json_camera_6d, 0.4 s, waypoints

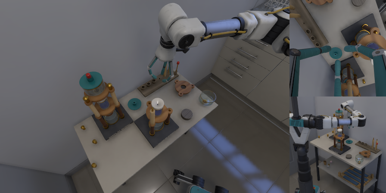R 78 -98 692, -3 48 88, -40 79 -45, 36, tips 0 -25 199, 21 12 199, -21 12 199. Base. Camera 835, -4 -56 -83
{"arm": {"position": [0.078, -0.098, 0.692], "rotation": [0.914, 0.368, -0.169, -0.404, 0.795, -0.453], "gripper": 0.036, "thumb": [0.000, -0.025, 0.199], "index": [0.021, 0.012, 0.199], "middle": [-0.021, 0.012, 0.199]}, "base": [0.000, 0.000, 0.000]}

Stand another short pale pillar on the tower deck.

{"arm": {"position": [0.118, -0.199, 0.828], "rotation": [0.914, 0.370, -0.165, -0.404, 0.798, -0.448], "gripper": 0.037, "thumb": [0.000, -0.025, 0.199], "index": [0.021, 0.012, 0.200], "middle": [-0.021, 0.012, 0.199]}, "base": [0.000, 0.000, 0.000]}
